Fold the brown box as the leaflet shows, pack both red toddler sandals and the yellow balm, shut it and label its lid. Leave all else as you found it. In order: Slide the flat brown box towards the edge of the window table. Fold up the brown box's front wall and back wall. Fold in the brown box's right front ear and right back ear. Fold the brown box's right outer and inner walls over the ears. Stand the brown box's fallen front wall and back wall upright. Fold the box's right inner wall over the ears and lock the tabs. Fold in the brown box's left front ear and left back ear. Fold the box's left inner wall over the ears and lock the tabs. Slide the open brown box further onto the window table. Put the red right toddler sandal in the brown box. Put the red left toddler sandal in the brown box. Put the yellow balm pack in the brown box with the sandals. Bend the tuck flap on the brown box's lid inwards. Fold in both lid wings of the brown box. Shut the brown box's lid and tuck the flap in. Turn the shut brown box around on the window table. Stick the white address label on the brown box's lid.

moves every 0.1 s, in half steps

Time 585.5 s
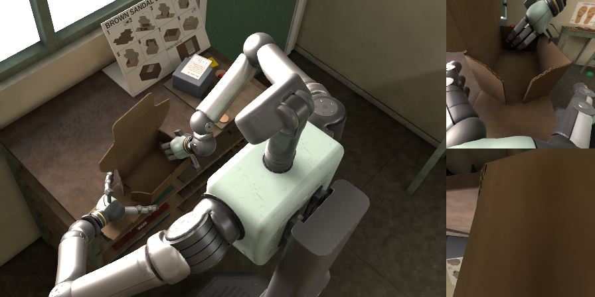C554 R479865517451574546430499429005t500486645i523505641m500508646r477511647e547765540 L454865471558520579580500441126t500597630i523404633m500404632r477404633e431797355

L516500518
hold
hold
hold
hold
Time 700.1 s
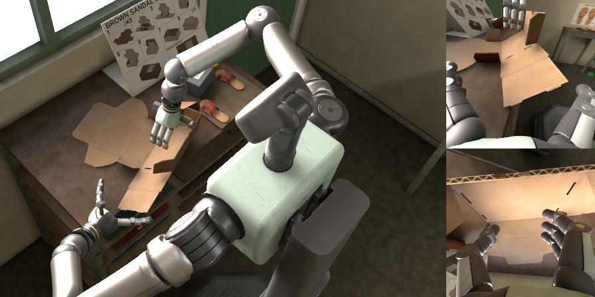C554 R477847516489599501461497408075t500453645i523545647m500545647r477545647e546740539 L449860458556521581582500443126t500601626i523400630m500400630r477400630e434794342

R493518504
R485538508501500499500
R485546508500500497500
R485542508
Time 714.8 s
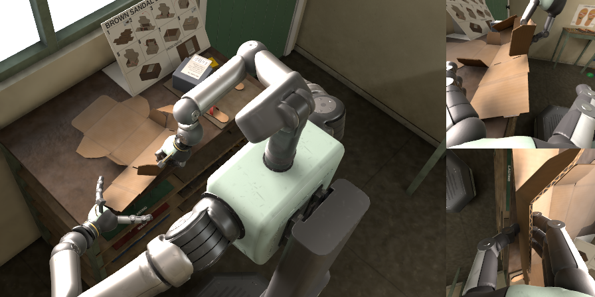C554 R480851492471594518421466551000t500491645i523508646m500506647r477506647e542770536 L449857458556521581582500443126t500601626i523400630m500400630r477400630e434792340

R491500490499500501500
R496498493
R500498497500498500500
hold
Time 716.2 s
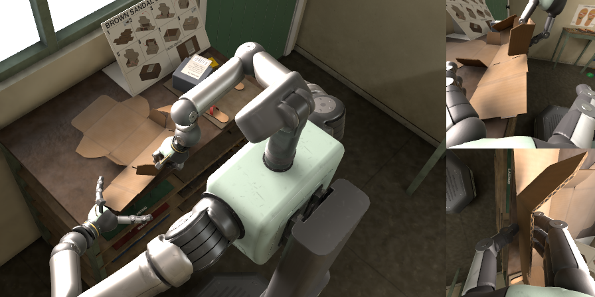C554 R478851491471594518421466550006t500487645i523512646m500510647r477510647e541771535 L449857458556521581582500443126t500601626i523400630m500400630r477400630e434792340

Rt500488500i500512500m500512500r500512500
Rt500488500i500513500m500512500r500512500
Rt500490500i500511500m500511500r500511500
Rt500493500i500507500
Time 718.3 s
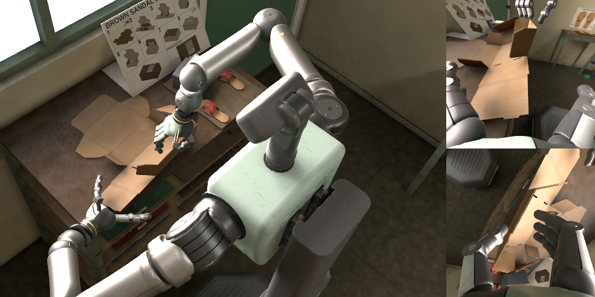C554 R482833494480598496402480498048t500467645i523532646m500532646r477532647e551743542 L447854458557520580582495443126t500602625i523401630m500397628r477400630e433791341

R486490526510442491500r500506500 L478472506492502485500
R489490524512442492500 L483474505491502487500
R490490522512442492500e478454485 L483472505491502487500
R492490524512444492500e474450480 L481472503491502487500
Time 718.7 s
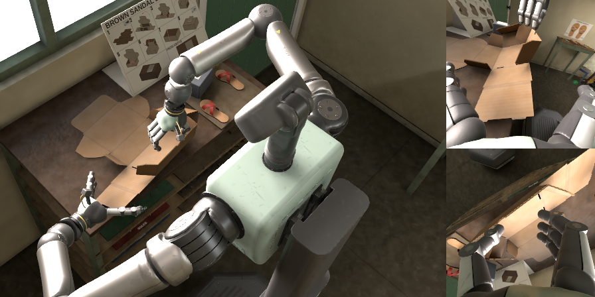C554 R479831500488599497412488454059t500461645i523537646m500538646r477537647e547737540 L442849459560519578580482443126t500602625i523397628m500397628r477400630e431790343

R489490524512442492500e477466483 L483472505492502485500
R490492522510442493500e475480482 L481472506492502485500
R490492522510446493500 L483474505491502487500
R497494514506468495500 L491482502
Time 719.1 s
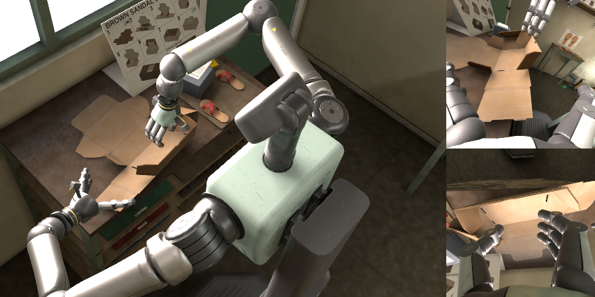C554 R476829505494600501439497421060t500461645i523538646m500538646r477537647e542731536 L438843460563518576577470443126t500602625i523397628m500397628r477400630e429788345

R501496504501490499500
L503498500500500500500
L503498500
hold
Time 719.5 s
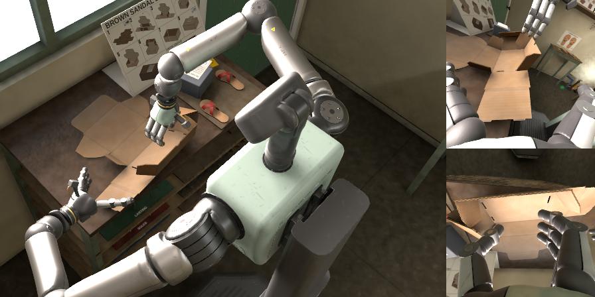C554 R476829505495600501443498418060t500461645i523538646m500538646r477537647e542730535 L437843461563518575576469443126t500602625i523397628m500397628r477400630e429788346

hold
B504500500
B513500500
B524500500
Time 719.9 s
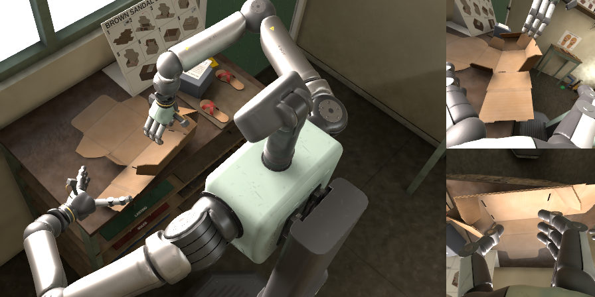C554 R474828507494600502442498418060t500461645i523538646m500538646r477537647e540730537 L435842462563517576576469443126t500602625i523397628m500397628r477400630e427788347

B529500500
B526500500
B515500500
hold
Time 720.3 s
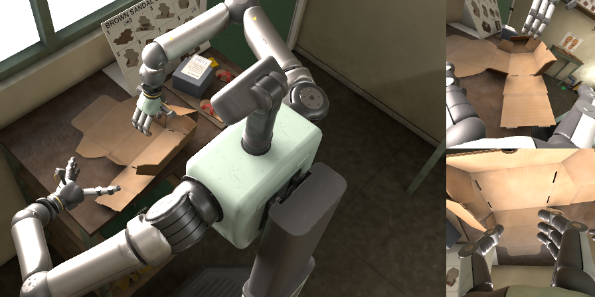C554 R465830516495600501442498418060t500461645i523538646m500538646r477537647e532730544 L427844471563517575576468443126t500602625i523397628m500397628r477400630e420788354

hold
hold
hold
hold
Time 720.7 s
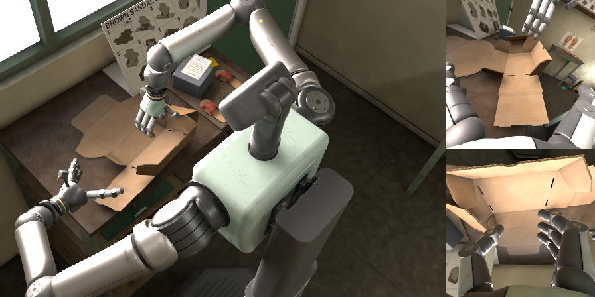C554 R467829513494600502442498418060t500461645i523538646m500538646r477537647e532730544 L429842468563517576576469443126t500602625i523397628m500397628r477400630e420788354

hold
hold
hold
hold
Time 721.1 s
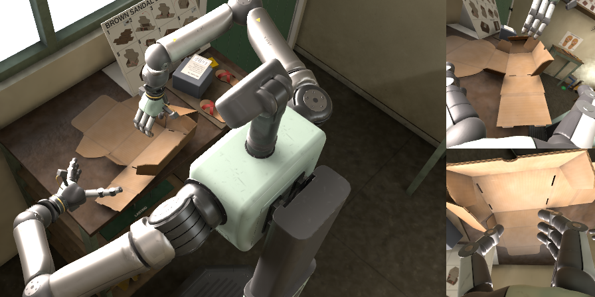C554 R467829514495600501442498418060t500461645i523538646m500538646r477537647e532730544 L428843469563517575576469443126t500602625i523397628m500397628r477400630e420788354

R501534501499500499500t500499500r500501500 L485502519495502494500
R496572504499502496500t500496500i500504500m500504500r500504500 L464508541488502487500
R493586507499502496500t500492500i500508500m500507500r500508500 L457512550487502485500
R494582505499500496500m500507500 L457512548487504485500
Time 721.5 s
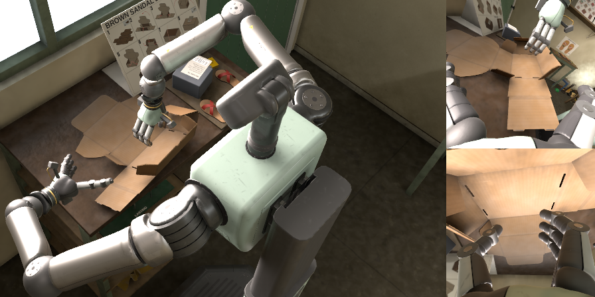C554 R465844514498600500442499419068t500457645i523542646m500542646r477542647e528738543 L420845477566517573572457445126t500602625i523397628m500397628r477400630e417790366

R499578501500500497500e474544489 L461510544487504485500
R500576500500502497500 L463508542485502487500
R504562499500502500500 L474508540486500488500
R506544497501500504500 L486508538488498490500
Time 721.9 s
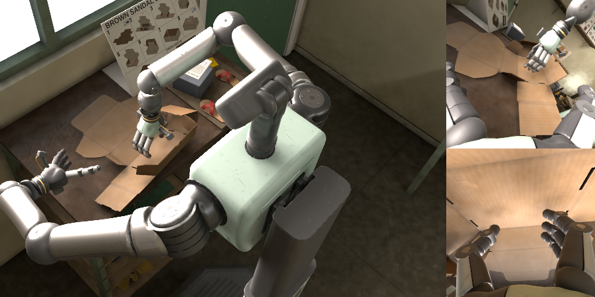C554 R465859514500600500441500419074t500453645i523545646m500545646r477545647e523748541 L413848486569517570566444449126t500602625i523397628m500397628r477400630e415788387

R507536496503500506500 L491512535488496490500
R510534496503500506500 L491510532488496490500
R512530495504500507500 L496506520493498493500
R513524494504500507500
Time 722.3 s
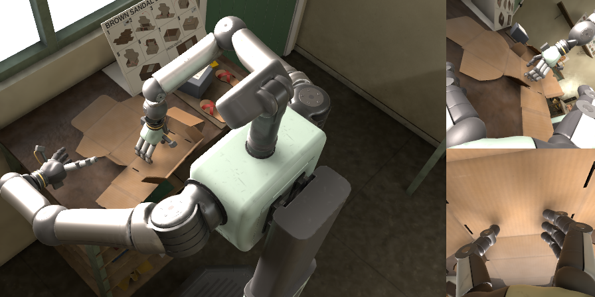C554 R467867514495600502441499419074t500453645i523545646m500545646r477545647e524753542 L411850492569517570563437454126t500602625i523397628m500397628r477400630e416788399

R513520491502500509500i500500501
R513518491502500509500
R510510496503500506500i500500501
hold
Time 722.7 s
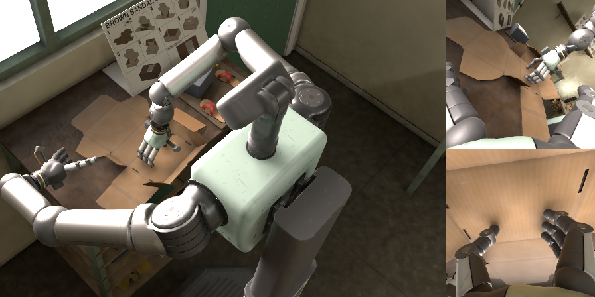C554 R468868512490599503441496419075t500453645i523546646m500545646r477545647e527755543 L411850491569517571563437454126t500602625i523397628m500397628r477400630e416788399

hold
hold
R506512500i500498501
R506514500t500501501
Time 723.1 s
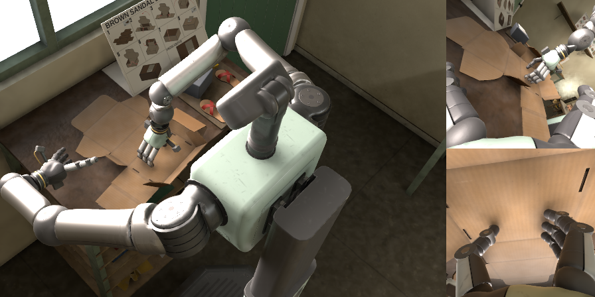C554 R468868512490599503441497419075t500452644i523547646m500545646r477545647e527755543 L411850491569517571563437454126t500602625i523397628m500397628r477400630e416788399

R506516500
R506518500
Ri500497502
hold
hold
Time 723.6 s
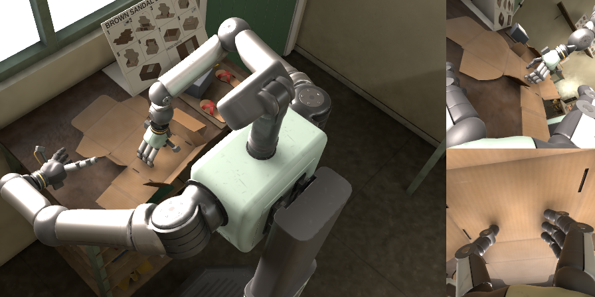C554 R468868512490599503441497419076t500452645i523547646m500545646r477545647e527755543 L411850491569517571563437454126t500602625i523397628m500397628r477400630e417788399

R507520502t500502501i500496502 L525482488490496480500
L548466475481494458500
L557462467478492452500e516544434
Ri500496501 L555464471478494452500e527552443
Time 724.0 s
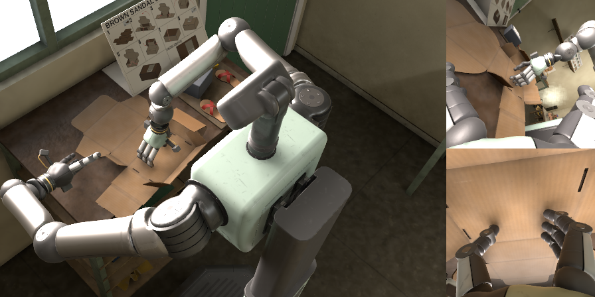C554 R468868512490599503441497419075t500452645i523546647m500545646r477545647e527755543 L419844487569508572547419465126t500602625i523397628m500397628r477400630e418794388

Rt500502500i500496501 L544486498477498454500e524538497
Ri500496501 L536510527474502456500e515520552
Rt500502500 L533520543472506458500
Rt500502500 L532520541473506462500
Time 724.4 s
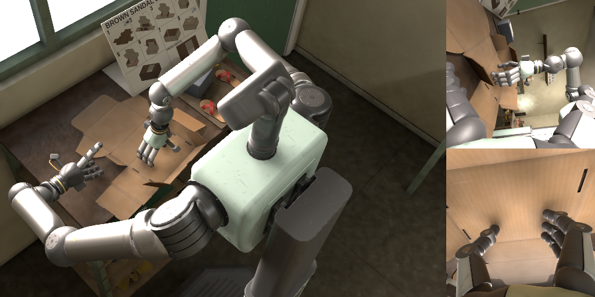C554 R468868512490599503441497419074t500453645i523545646m500545646r477545647e527755543 L427845490570499571516403483126t500602625i523397628m500397628r477400630e423800394

L527510532484504477500
L523502525
L520498522
L522500521
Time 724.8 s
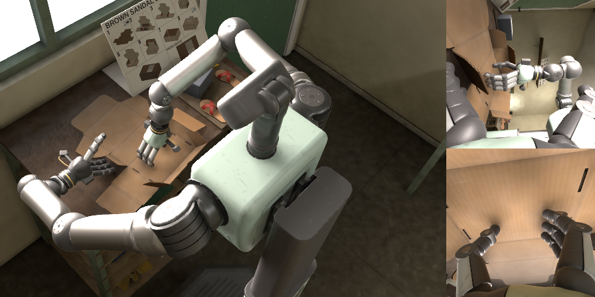C554 R468868512490599503441496419074t500454645i523545646m500545646r477545647e527755543 L432846496571497570505401490126t500602625i523397628m500397628r477400630e425801401

Ri500498502 L520500522
Rt500500501 L520500525
L520498525
L520500522
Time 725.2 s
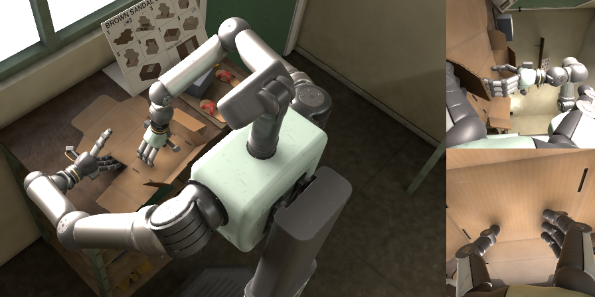C554 R468868512490599503441496419074t500453645i523546647m500545646r477545647e527755543 L436846501571497570505401490126t500602625i523396627m500397628r477400630e427803403

R507520502 L515498513
Li500502502
Li500503502
L506498503501500499500
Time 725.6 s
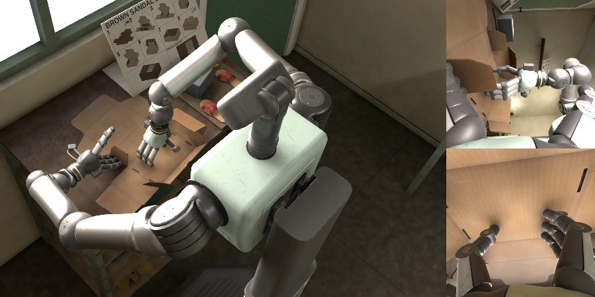C554 R467868512490599503441496419075t500453645i523546647m500545646r477545647e527755543 L437847503571498571506401491126t500602625i523396627m500397628r477400630e428804403

Li500504503
hold
hold
hold
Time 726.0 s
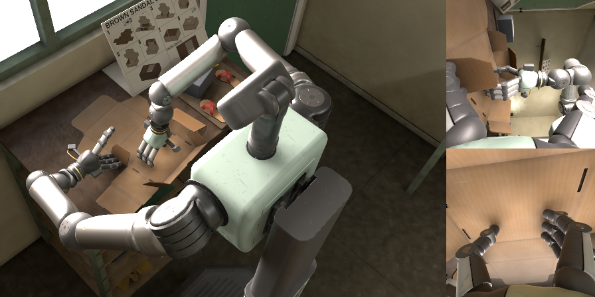C554 R468868512490599503441496419075t500452645i523546647m500545646r477545647e527755543 L437847503570498571506401491126t500602625i523399629m500397628r477400630e428804403

hold
L493496490501500499500i500501500
L484496479501498499500i500499500
R506514500506498500500t500502500 L487498482i500499499
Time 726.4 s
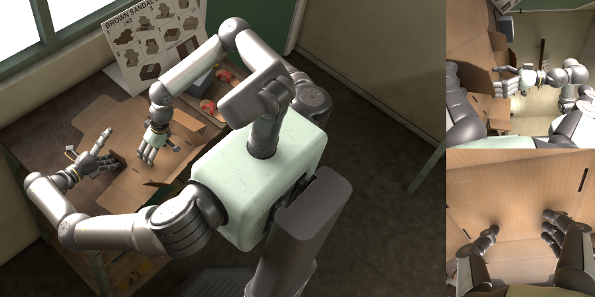C554 R468868512490599503441496419075t500452645i523546647m500545646r477545647e527755543 L435846501570498572506401491126t500602625i523400630m500397628r477400630e427804402

R506510497507496499500 Li500498499
R504504499508496500500
R504500496510496499500t500499500 Li500499499
R512500481513498502500i500498501
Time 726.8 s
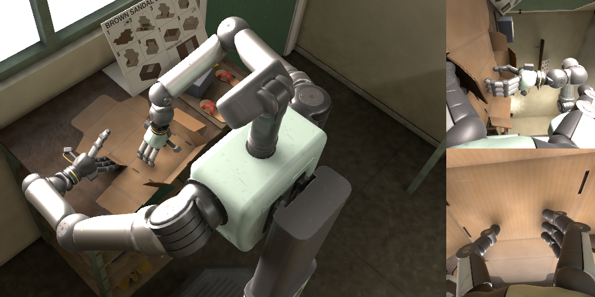C554 R468868512490599506443499418074t500454645i523544647m500545646r477545647e526754543 L434847500570497572505401491126t500602625i523398629m500397628r477400630e427804402

R519498464515498505500i500499500
R523498460515498505500
R523500460515500505500
R523500460515500505500i500501500
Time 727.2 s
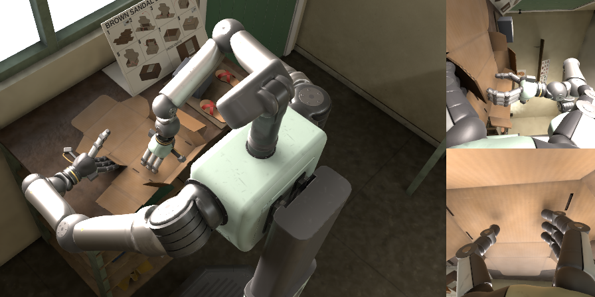C554 R472867504485598515444504417074t500453645i523543647m500545646r477545647e522755540 L434847500570497572505401490126t500602625i523398629m500397628r477400630e427804401

R522498461515500505500i500502500e460504468
R522498461514498503500e458500465
R520500463514498503500i500503500
R514502477510500502500
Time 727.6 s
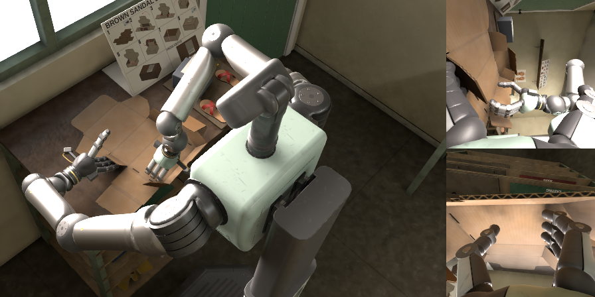C554 R476866496481595523444509417074t500453645i523544646m500545646r477545647e514755534 L434847500570497572505401490126t500602625i523398629m500397628r477400630e427803402

R509506492
R504510502i500502501
R504512502
R504512502i500503501
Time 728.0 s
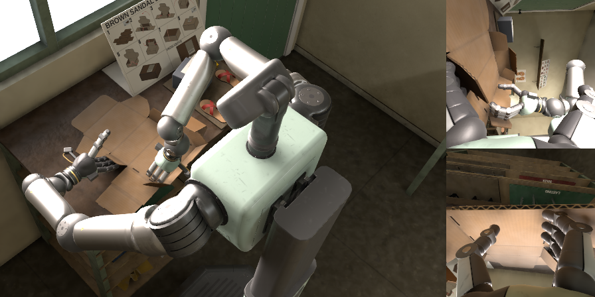C554 R476866494481595524444509418074t500453645i523544646m500545646r477545647e514756533 L434846500570497572505401490126t500602625i523398629m500397628r477400630e427803402

R504514502
Ri500504502
hold
hold
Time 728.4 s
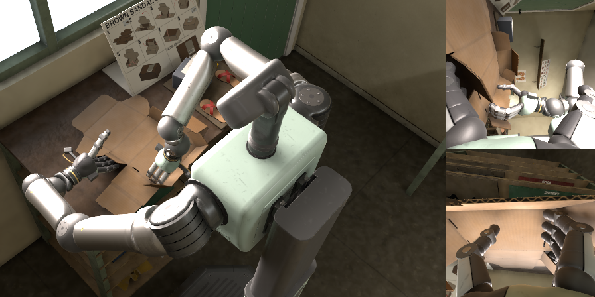C554 R477866494481595523444509417074t500453645i523546646m500545646r477545647e514756534 L434847500570497572505401490126t500602625i523398629m500397628r477400630e427803402

hold
hold
hold
Ri500499501
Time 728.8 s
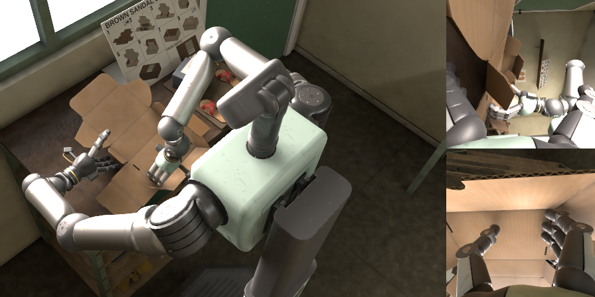C554 R477867494481595523444509417074t500453645i523549647m500545646r477545647e514756533 L434847500570497572505401490126t500602625i523398629m500397628r477400630e427803402

Ri500498501
L507498507503500503500
Ri500497501 L517498522507500510500
Ri500497501 L525496534509500516500
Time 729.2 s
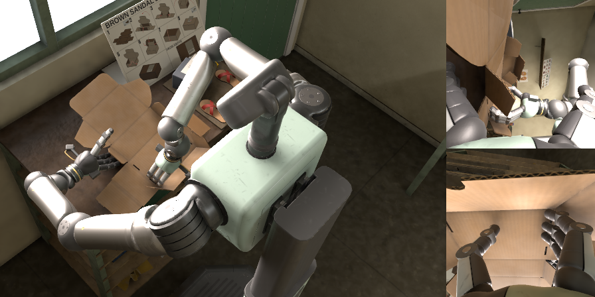C554 R477867494481595523445509417074t500453645i523548647m500545646r477545647e514756533 L435847502570498571509401488126t500602625i523398629m500397628r477400630e427804403

Ri500497501 L527498535511500517500
R501504507i500497501 L521498529509500516500
R500500508
R497496508i500498501 L504498502501498501500
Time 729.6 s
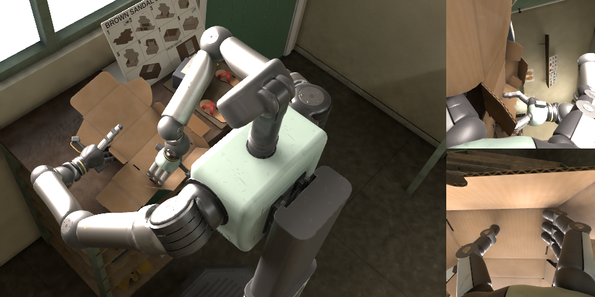C554 R477866495481595524444510417074t500453645i523545647m500545646r477545647e514756533 L439846508570500571519403482126t500602625i523398629m500397628r477400630e429805404

R497492506
R493494520499502499500
R482500549487502495500
R473506574476502492500i500500499
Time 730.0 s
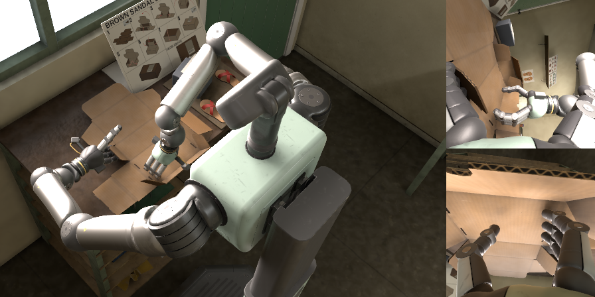C554 R473866502484597518444506418075t500453645i523544648m500545646r477545647e519755537 L439846508570500572519403482126t500602625i523398629m500397628r477400630e429805403

R471508581472500493500i500501499
R477508567478500493500e541498527
R487510536487500495500
R494510514496500496500i500501500 Lr500497498
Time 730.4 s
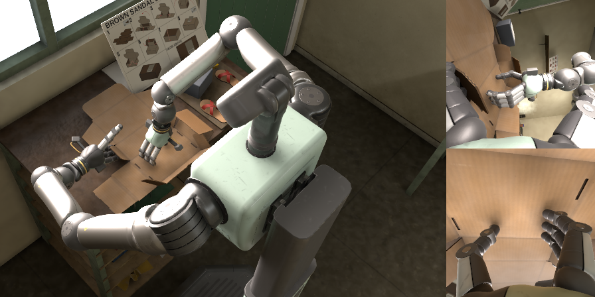C554 R469868513489599504444497417075t500453645i523545646m500545646r477545647e528754544 L439846508570500572519403482126t500602625i523398629m500397628r477400630e429806403

R501514507499500496500
R503516506 L506500495505502506500
L510504488517506522500
R506516500501500499500t500501500 L512506481525508534500
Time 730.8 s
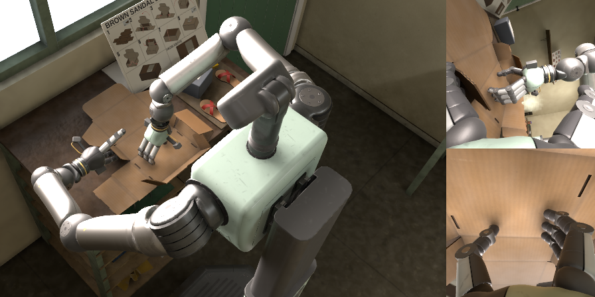C554 R468868514491600503444497417076t500452645i523547646m500545646r477545647e528755544 L440847507571501570526407475126t500602625i523398629m500397628r477398629e428805403

L514506479527508535500
L514506477527510535500
R506514500t500502500i500498501 L514506477528510537500
L511510479528508537500
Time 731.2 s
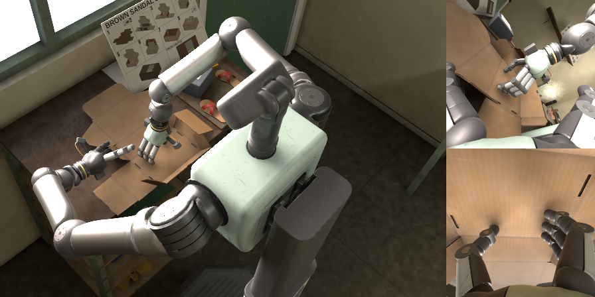C554 R468868514491600503444497417075t500452645i523547646m500545646r477545647e528755544 L443849501575508566549427452126t500602625i523398629m500397628r477398629e426804398

Ri500497502 L507522480530508535500
L501530480528510534500
L500530479528510534500
Ri500497502 L500530479528508534500
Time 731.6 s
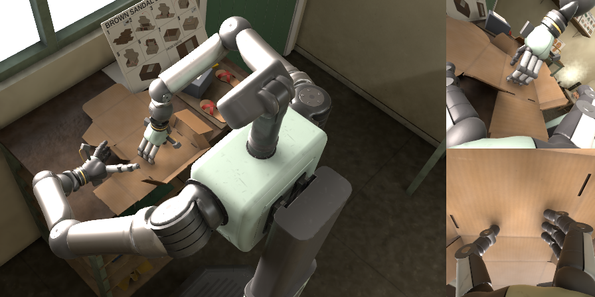C554 R468868515491600502444497417075t500453645i523547646m500545646r477545647e528755544 L443855497577513563560451436126t500602625i523398629m500397628r477398629e424801396

L500530479530508535500
Ri500496501 L502530482527508532500
Rt500501501i500496501 L509528489526506528500
L513528494523506525500
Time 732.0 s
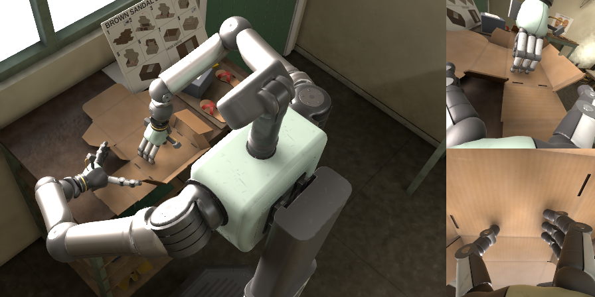C554 R468868515491600502444497417074t500453645i523546647m500545646r477545647e528755544 L444862493577519561564485425126t500602625i523398629m500397628r477398629e423800394

L514530495523506525500
Ri500497501 L511522498518504519500
L509510498508502509500
hold
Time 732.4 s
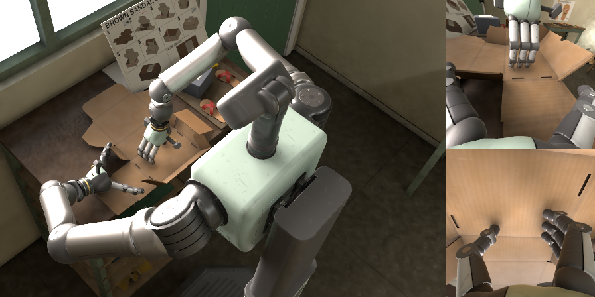C554 R468868515491600502444497417074t500453645i523545646m500545646r477545647e528755544 L446866492576521561563500422126t500602625i523398629m500397628r477398629e423801393

hold
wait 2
R516516499503506500500 L489498491
R521516500503512500500t500501500i500498501 L477496483500498500500
R524516500503514500500t500501500 L471496480
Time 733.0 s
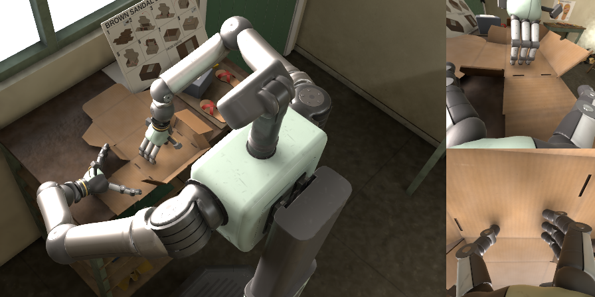C554 R469868515491600503440497420074t500453645i523545646m500545646r477545647e529755544 L443866490576521562563500423126t500602625i523398629m500397628r477398629e422800392

R524516500503516500500t500500501i500499501 L473496479500498500500
R524516500503516500500t500499500 L473496479500496500500
R521516500503514500500 L474492483499496499500
R516518499 L474482502489488483500
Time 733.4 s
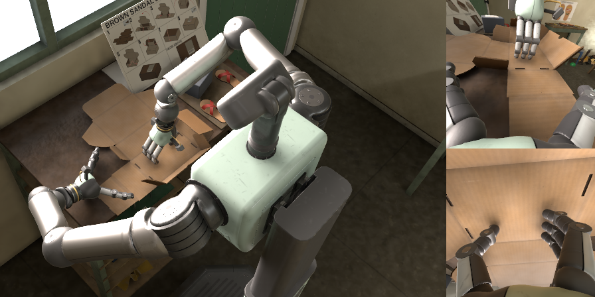C554 R473868515491600504432497427075t500452645i523545646m500545646r477545647e531756546 L436865486574521564565499424126t500602625i523398629m500397628r477398629e421799390

Rt500501500i500500502 L475470520479478468500
L479466527475476461500
L477462529474476459500
Rt500502500 L477464529474474459500
